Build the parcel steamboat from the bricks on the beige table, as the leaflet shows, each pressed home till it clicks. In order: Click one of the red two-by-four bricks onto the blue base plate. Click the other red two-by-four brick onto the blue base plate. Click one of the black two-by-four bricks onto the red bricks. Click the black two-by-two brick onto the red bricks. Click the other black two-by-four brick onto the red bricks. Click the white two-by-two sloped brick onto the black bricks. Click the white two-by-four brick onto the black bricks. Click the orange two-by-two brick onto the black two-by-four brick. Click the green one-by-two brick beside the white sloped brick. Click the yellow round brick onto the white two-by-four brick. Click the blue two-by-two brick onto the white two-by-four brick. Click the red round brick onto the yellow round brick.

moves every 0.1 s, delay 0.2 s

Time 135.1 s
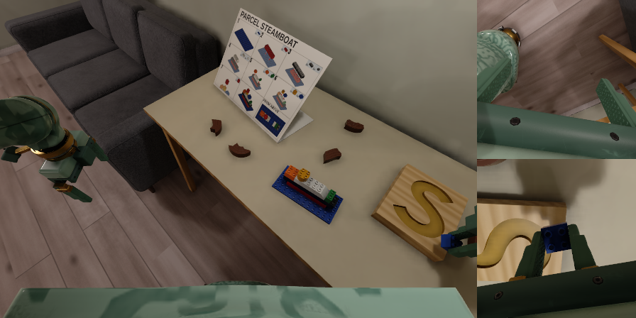C556 R622625276500600500450500413031e637527219 L407621314500600500499500600110e366548256 E500556

R459490525497502495500
R457490526497503495500
R456491526497503496500
R455492527498503496500
R455493527497503495500
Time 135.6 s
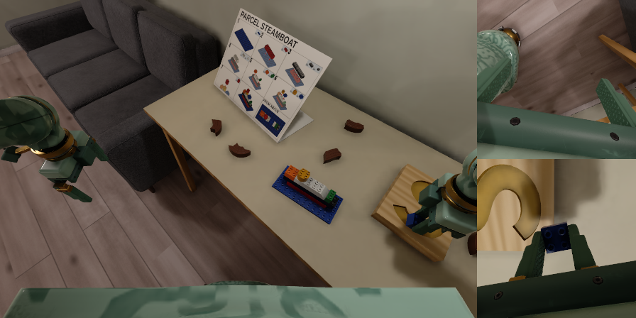C556 R602620288509599494446500416031e639538235 L407621314500600500499500600110e366548257 E500556

R456494526497503495500e480526558
R456495526497503495500
R456496526497503496500
R455498526497503496500
R456499525498503496500
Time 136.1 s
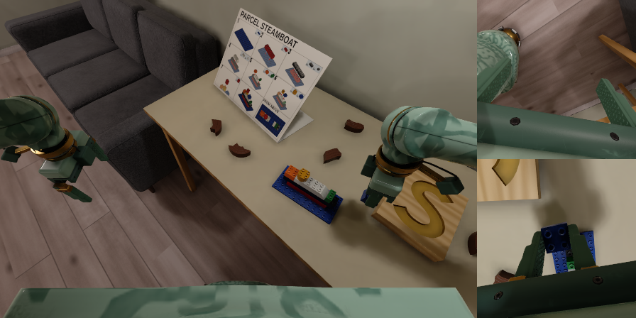C556 R578617302517598488442500419031e630553264 L407621314500600500499500600110e366548256 E500556

R459500524498503496500
R467503519497502496500
R478506512497501496500
R489505505499501498500
hold
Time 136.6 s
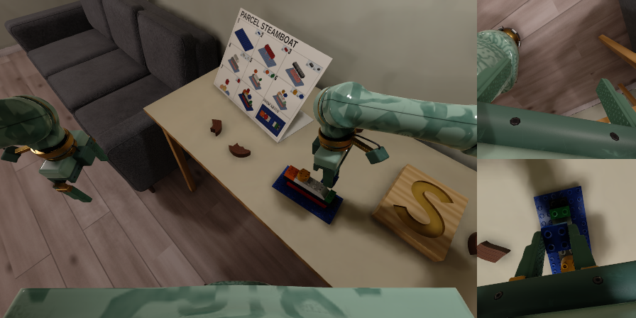C556 R558617313524595481438500422031e610556289 L407621314500600500499500600110e366548256 E500556

hold
R500499500
R499500500
R498503498
R498507496
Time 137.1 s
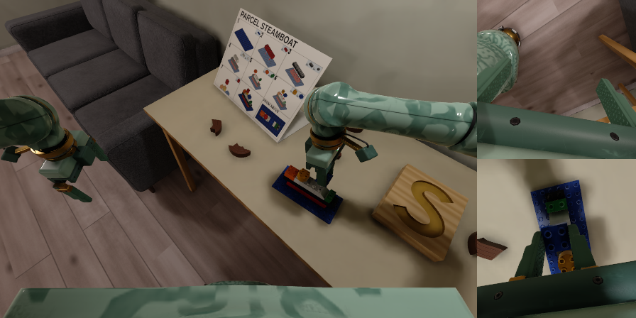C556 R556618314524595481437500422031e606557292 L407621314500600500499500600110e366548256 E500556

R499509497
R500510499
R500509500
R500508500
R500505499
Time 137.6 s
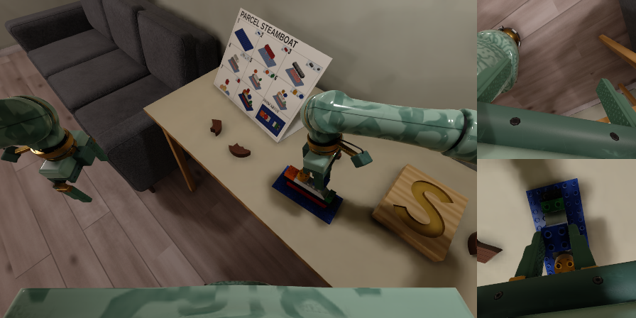C556 R555623314524595480437500422031e606559291 L407621314500600500499500600110e366548256 E500556

R500503499
hold
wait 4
R501499499
hold
hold
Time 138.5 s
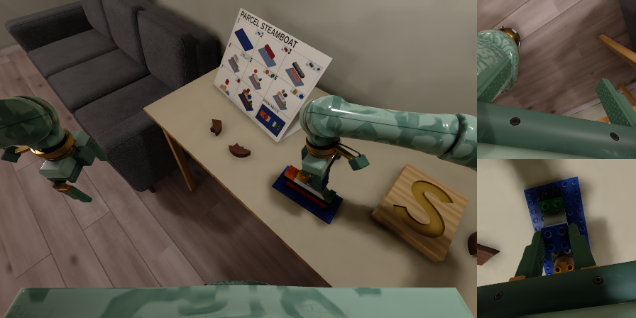C556 R555625314524595481437500422031e605561291 L407621314500600500499500600110e366548256 E500556

hold
R499501500
hold
R500502500
R500503500
R500505500
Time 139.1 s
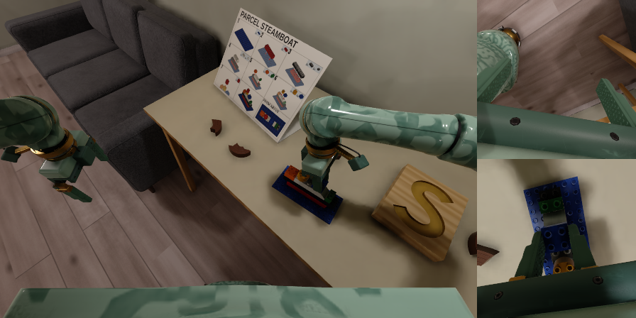C556 R555625313524595481437500422031e605561291 L407621314500600500499500600110e366548256 E500556

R500507499
R500508499
R500508499
hold
hold
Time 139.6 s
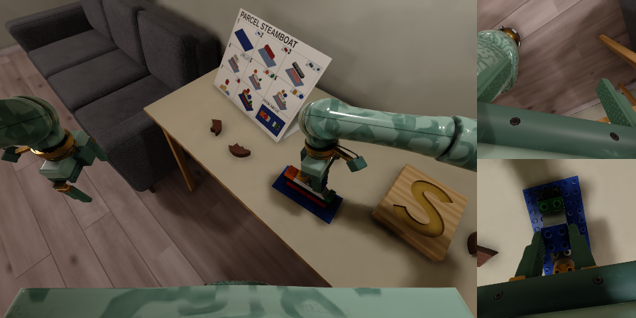C556 R555626314525595481437500422031e605562291 L407621314500600500499500600110e366548257 E500556

hold
R500504499
R500501499500500500527
R500500499
hold
hold
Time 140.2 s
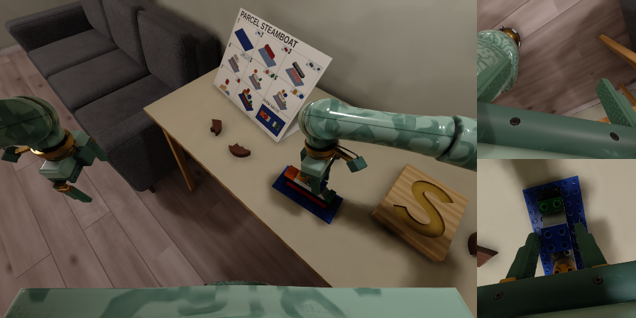C556 R555626313525595481437501422057e605562291 L407621314500600500499500600110e366548256 E500556

R501497499
R505486499501501501500
R512476497502501502500
R528480491502502503500
R544491486502503503500e538494464
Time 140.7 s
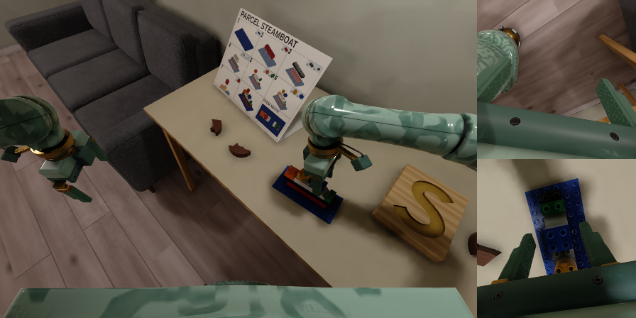C556 R557623313524595482437501423058e606560290 L407621314500600500499500600110e366548256 E500556

R552498483501503502500
R553500483501503502500
R552502483502503502500
R552503483502503502500
R552504483502503502500
